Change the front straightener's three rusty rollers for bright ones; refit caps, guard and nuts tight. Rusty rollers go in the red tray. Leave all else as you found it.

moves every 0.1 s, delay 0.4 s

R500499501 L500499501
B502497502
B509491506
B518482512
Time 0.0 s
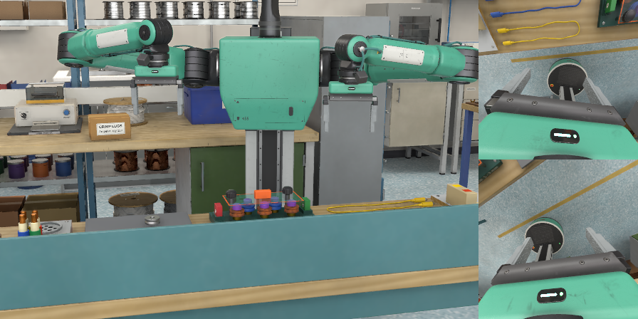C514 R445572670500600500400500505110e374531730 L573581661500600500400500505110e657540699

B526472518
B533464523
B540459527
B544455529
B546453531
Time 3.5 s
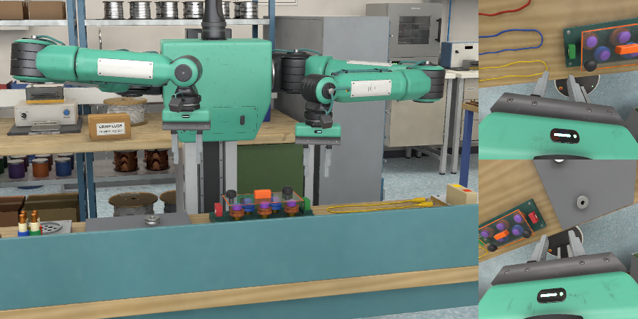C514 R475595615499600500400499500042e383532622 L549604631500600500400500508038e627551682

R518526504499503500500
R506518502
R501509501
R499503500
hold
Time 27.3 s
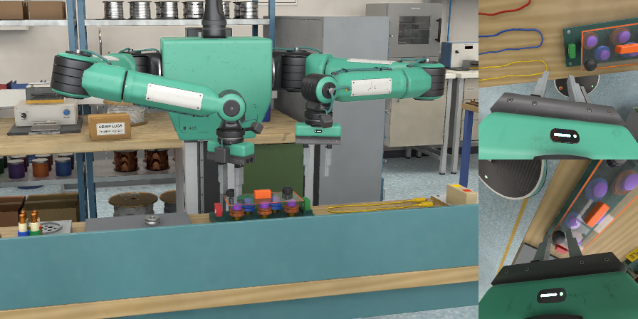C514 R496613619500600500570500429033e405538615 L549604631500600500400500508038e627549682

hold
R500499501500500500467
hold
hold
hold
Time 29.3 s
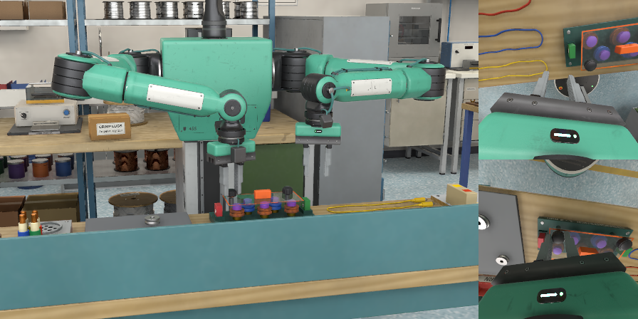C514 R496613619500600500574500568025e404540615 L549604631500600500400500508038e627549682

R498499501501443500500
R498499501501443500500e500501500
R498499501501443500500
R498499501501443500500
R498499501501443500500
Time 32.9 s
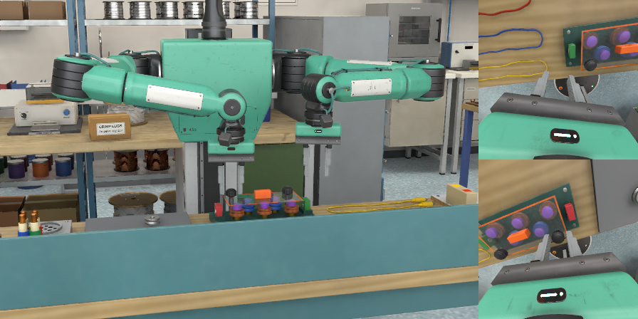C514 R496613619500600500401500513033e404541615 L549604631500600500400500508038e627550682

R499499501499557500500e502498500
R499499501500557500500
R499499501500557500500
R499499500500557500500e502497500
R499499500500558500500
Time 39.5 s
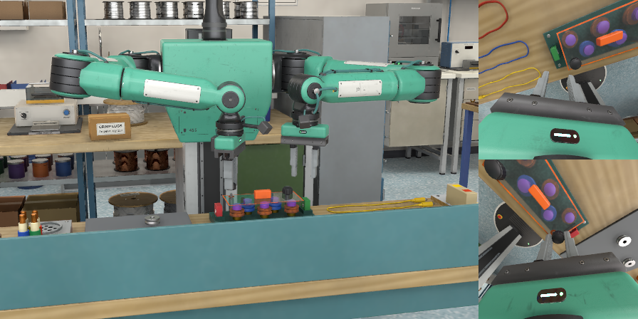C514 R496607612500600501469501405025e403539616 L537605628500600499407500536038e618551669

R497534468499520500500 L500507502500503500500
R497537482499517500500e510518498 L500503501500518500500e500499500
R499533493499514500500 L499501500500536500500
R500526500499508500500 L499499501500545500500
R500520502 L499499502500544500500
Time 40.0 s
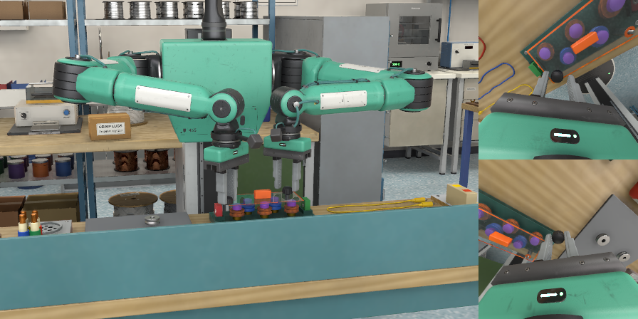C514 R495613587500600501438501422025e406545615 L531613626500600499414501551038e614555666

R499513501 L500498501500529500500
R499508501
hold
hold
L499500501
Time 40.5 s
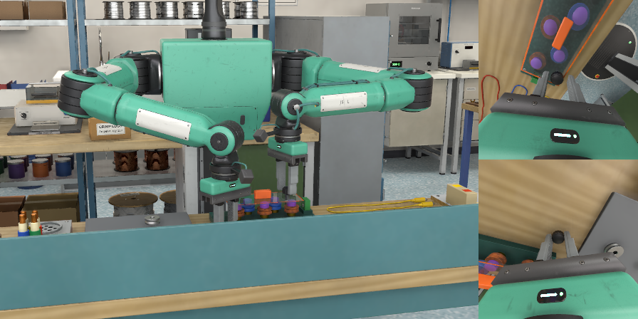C514 R494628584500600500425500433025e408551614 L530613626500600499462500592038e614554666

hold
hold
hold
R499501501500500500519 L500499501500500500461
hold
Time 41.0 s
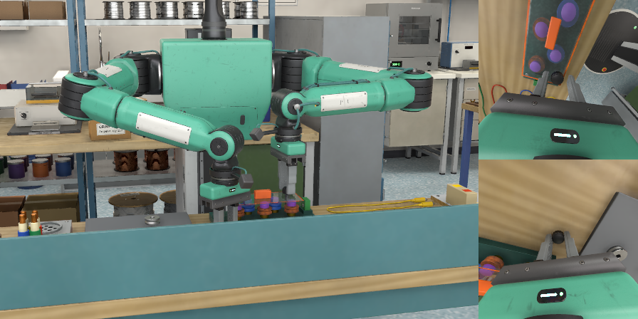C514 R494628583500600500426500433025e408552614 L530613626500600500465500594038e614554666

hold
hold
R500495502 L499499503500488500500e499499499
R500490502 L499499503500466500500
R499482501 L499499503500449500500
R499473501 L499499503500443500500e499501499
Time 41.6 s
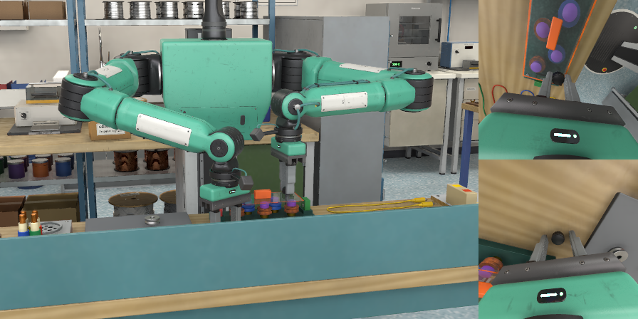C514 R494629583500600500426500433044e408552614 L531613626500600499465501594024e614554666

R499466501 L499499503500441500500
R500464502 L499499503500441500500
R499467501 L498499503500441500500
R500472502 L498499503500442501500
R500479502 L498499503500442501500e498503499
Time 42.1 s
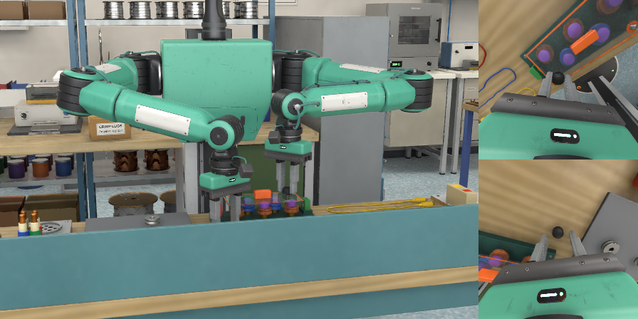C514 R494619583500600500426500433044e407547614 L531613626500600499408501539024e614554666

R499487502 L498499503501442501500
R499494501500507500500 L498499503500442501500
R499498501500520500500 L498499503500442501500e499506500
R499499501500531500500 L497499503500442501500
R499499501500534500500e502497500 L497499503500442501500e500504500
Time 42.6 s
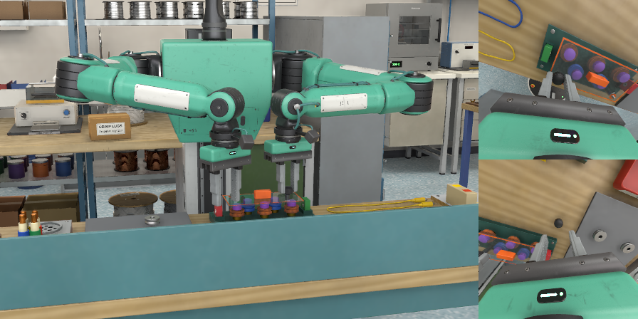C514 R494607583500600500426500433044e406541615 L531613626501600499420500440024e614556666

R499499501500527500500 L497499503499454501500
R499499501500513500500 L497499502499476501500
hold
hold
L497499502500500501510
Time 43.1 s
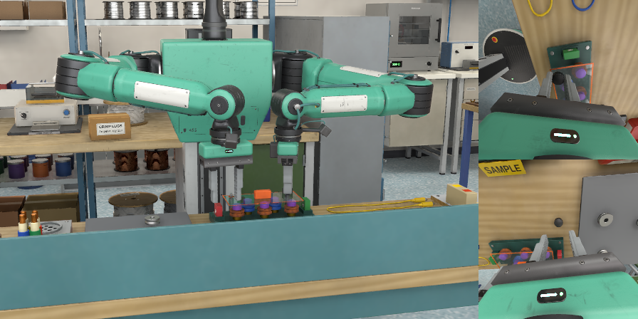C514 R495606583500600500404500473044e407539615 L531613626501600499504499400024e614558666

L497499502500500500509
hold
L499499501
R499499501 L500499501500503501500
L500499501500522501500
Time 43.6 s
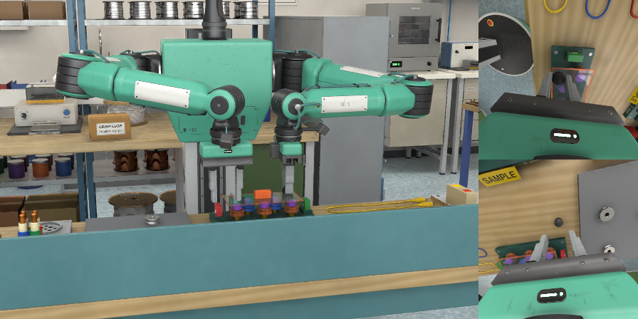C514 R494606583500600500403500476044e407539615 L531613626500600499511499401033e614559666

L500499501500544500500
L499499501500555499500e499495498
L499499501500557499500
L499499501500557500500
L500500501500557500500e501495500
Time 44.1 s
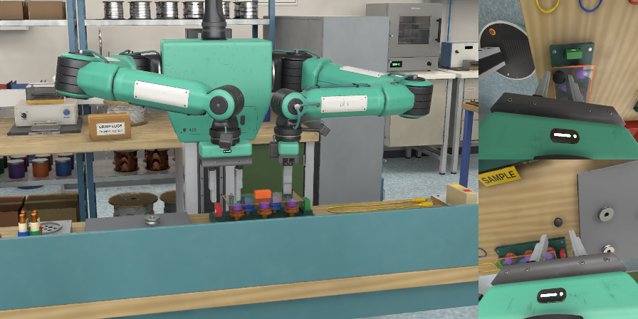C514 R494606583500600500403500476044e407539615 L531613626500600499490499401033e614559667

L500499500500558500500
L500499500500558500500
L499499501500557500500
L499499501500557499500
L499499501500558499500e499495498
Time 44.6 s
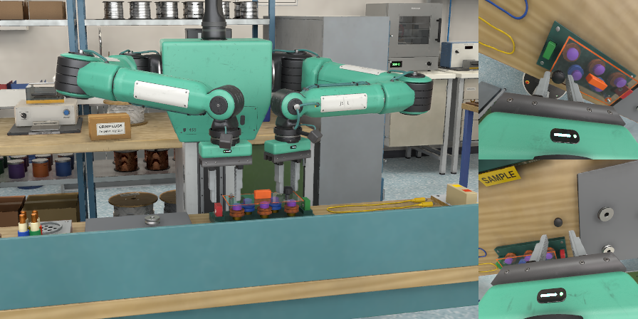C514 R494606583500600500403500476044e407539615 L531613626500600499406500466033e614556666

L500500501500558500500
L500499501500557500500
L499499501500557500500
L499499501500557499500e497495497
L499499501500557499500
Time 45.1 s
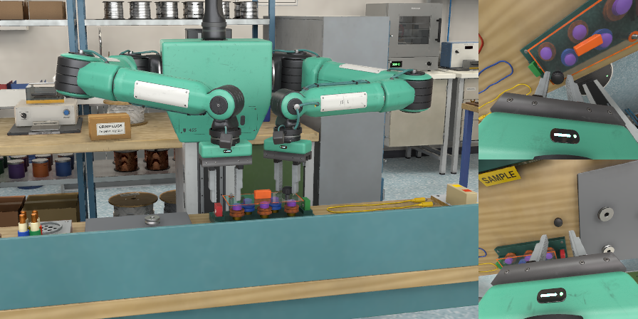C514 R494606583500600500403500476044e407539615 L531613626500600499423500564033e614554666

L500499501500557500500
L500499501500558500500
L500499501500558500500e501496500
L499499501500557500500
L499499501500557500500
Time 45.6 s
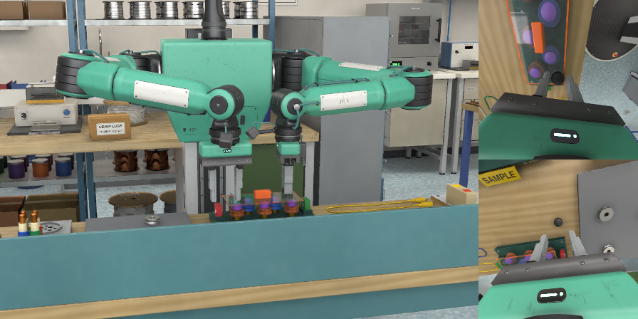C514 R494606583500600500403500476044e407539615 L531613626500600500514500599033e614553666

L499499501500557500500
L500499501499558500500e500497500
L500499501499557500500
L500499501500557500500
L499499501500557499500e498499498
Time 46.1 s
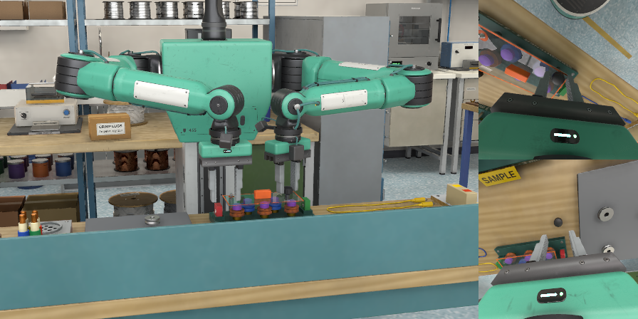C514 R494606583500600500403500476044e407539615 L531613626500600500592500539033e614552666

L499499500500558500500
L499499501500554500500e499498499
L500499501500535500500
hold
hold
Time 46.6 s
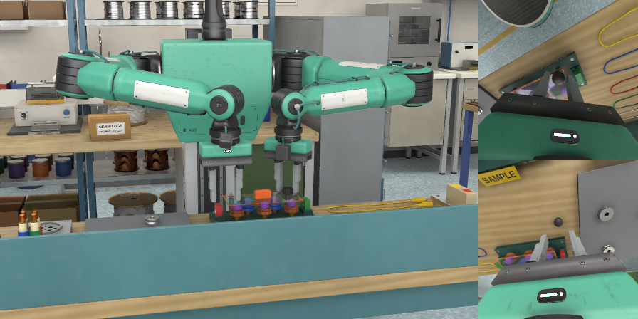C514 R494606583500600500403500476044e407539615 L531613626500600499581499441033e614551666

hold
L499499501500500500467
hold
hold
hold
L499499501500488500500
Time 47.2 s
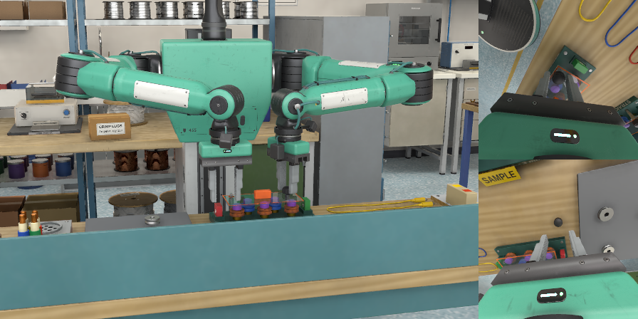C514 R494606583500600500403500476044e407539615 L531613626500600499559499419033e614550666

L499499501500466500500
L499499501500449500500e499502499
L499499501500443500500
L499499501500442500500
L499499501500443500500e499502499
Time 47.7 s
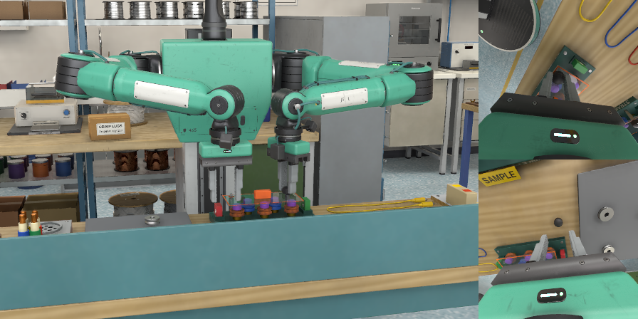C514 R494606583500600500403500476044e407539615 L531613626500600499568499427024e614551666

L499499501500443500500
L499499501500443500500
L499499501500443500500e501501500
L499499501499442500500
L499499501499442500500
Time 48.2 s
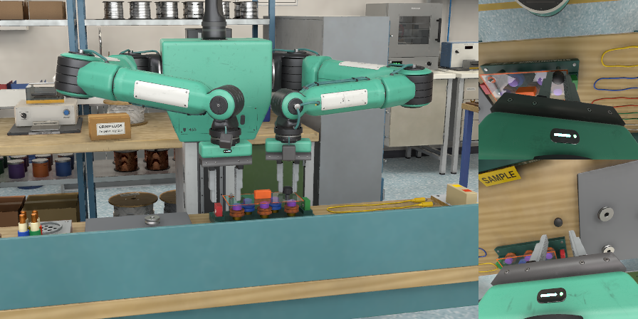C514 R494606583500600500403500476044e407539615 L531613626500600499598500519024e614551666

L499499501499442501500
L499499501499443501500e501503501
L499499501499443500500
L499499501500443500500
L499499501500443500500e499504499
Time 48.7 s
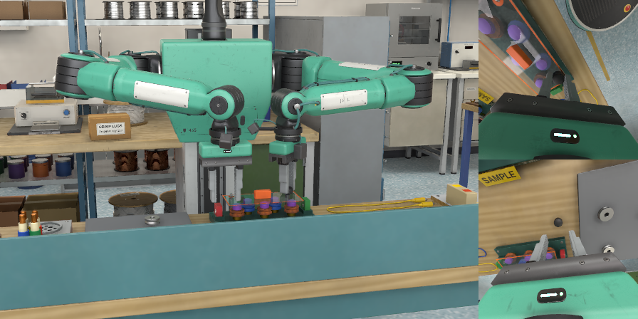C514 R494606583500600500403500476044e407539615 L531613626501600500534500594024e614553666

L499499501500443500500
L499499501499442500500
L499499501499443500500e500503500
L499499501499443500500
L499499501500443500500
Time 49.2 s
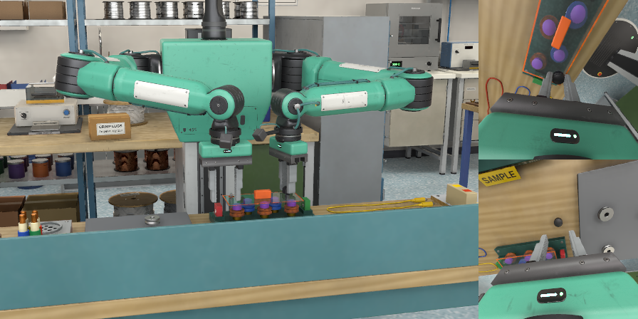C514 R494606583500600500403500476044e407540615 L531613626500600500437501578024e614554666

L499499501500442501500e501503501
L499499501500443501500
L499499501500442500500
L499499501499442500500
L499499501499442500500e500503500
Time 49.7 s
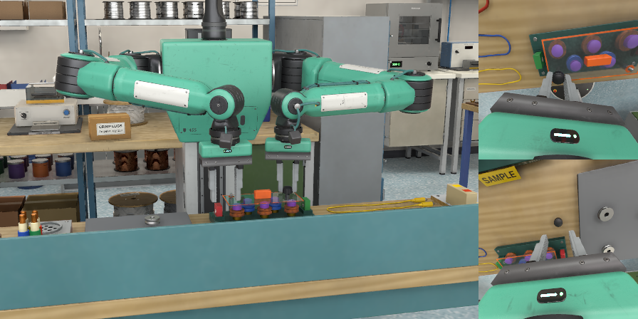C514 R494606583500600500403500476044e407539615 L531613626500600499401500486024e614556666

L499499501499443500500
L499499501499443501500
L499499501499455501500e499503500
L499500501499477500500
hold
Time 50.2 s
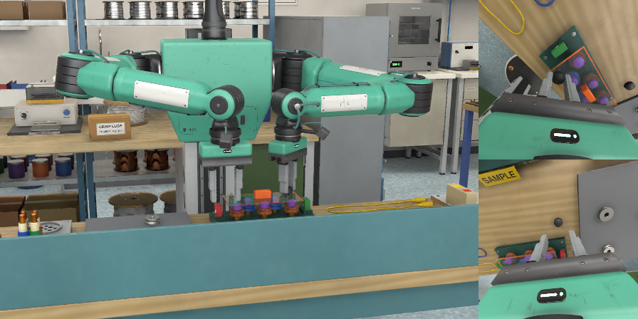C514 R494606583500600500403500476044e407539615 L531613626501600500461500408024e614557666

hold
hold
L499500501500500500510
L499500501500500500509
L499499501
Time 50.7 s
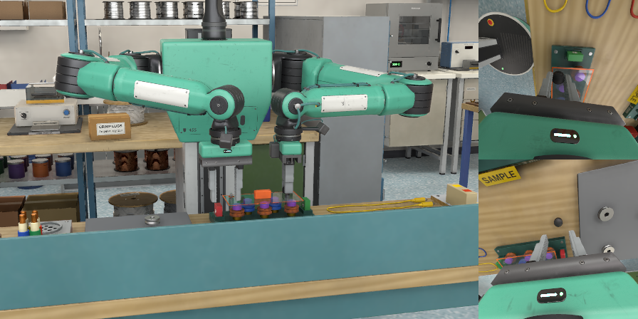C514 R494606583500600500403500476044e407539615 L531613626500600500511500401024e614558666

hold
L500499501499512500500
L500499501499534500500
L500499501500551500500
L499499501500557499500e499495498
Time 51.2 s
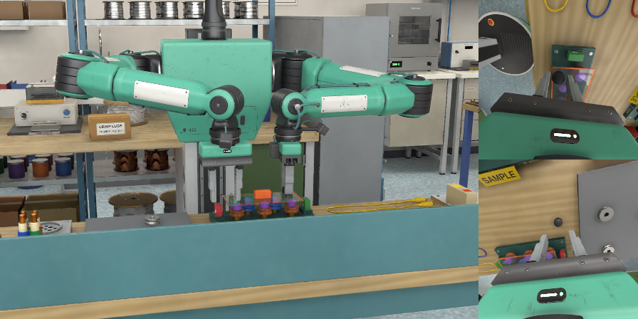C514 R494606583500600500403500476044e407539615 L531613626500600500511500401033e614558666

L499499501500557499500
L499499501500557500500
L500499501500557500500
L500499501500557500500e499495499
L499499501500557499500
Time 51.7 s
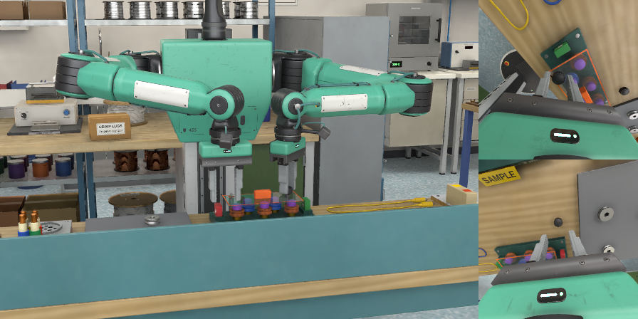C514 R494606583500600500403500476044e407539615 L531613626501600499434500425033e614557666

L499499501500557499500
L499499501500558500500
L500499500500557500500e499496499
L500499501500557500500
L499499501500557499500
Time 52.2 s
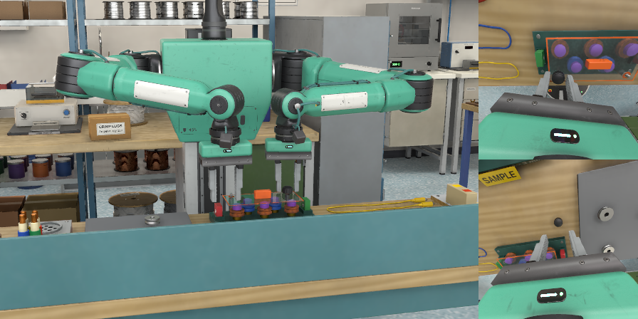C514 R494606583500600500403500476044e407539615 L531613626500600499401501517033e614555666

L499499501500558499500
L499499501500557500500e499497499
L500499501500557500500
L500499501500557500500
L500500501500558499500e500497499
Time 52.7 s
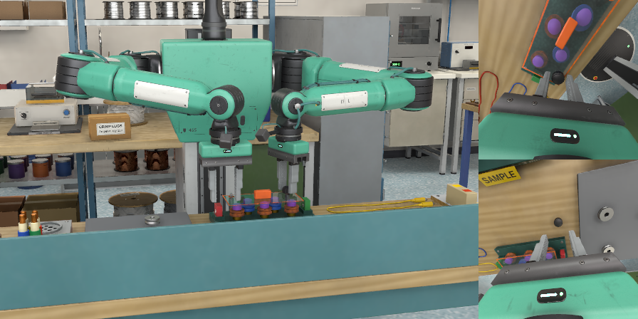C514 R494606583500600500403500476044e407539615 L531613626500600499464501593033e614554666

L499499501500558500500
L499499501500557500500
L499499501500557500500
L500499501499557500500e500496500
L500499501499557500500
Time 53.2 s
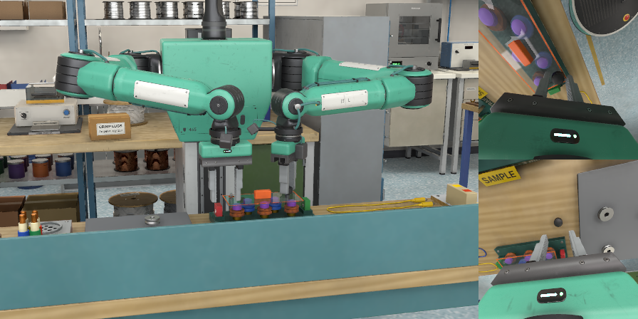C514 R494606583500600500403500476044e407539615 L531613626500600500562500579033e614552666

L500499501500557500500
L499500501500557499500
L499499500500557500500e498497498
L499499501500558500500
L500499501500545500500
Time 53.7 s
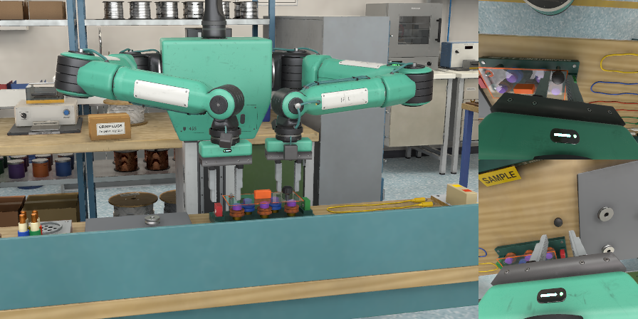C514 R494606583500600500403500476044e407539615 L531613626500600499599500488033e615551666

L500498501500523500500
hold
L499499501
hold
L499499501500500500467
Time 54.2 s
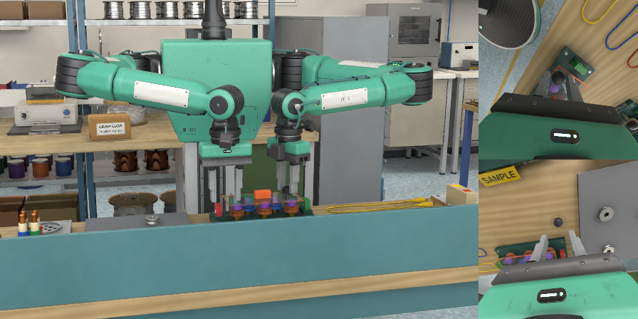C514 R494606583500600500403500476044e407539615 L531613626500600499559499420033e614550666

hold
hold
hold
L500499501500487500500
L500499501500466500500
L500499501500449500500e499500499
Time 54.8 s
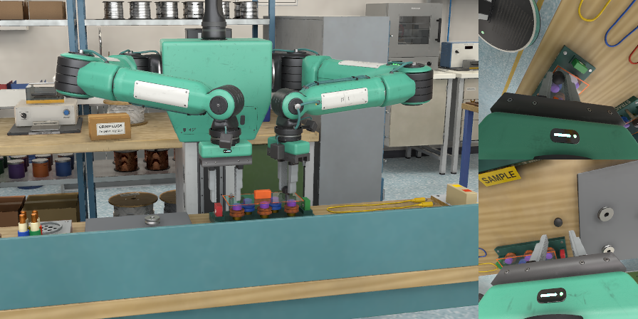C514 R494606583500600500403500476044e407539615 L531613626500600500559500419024e614550666

L499499501500443500500
L499499501500443500500
L499499501500443500500
L499499501500443500500
L500499501500442500500e500501500
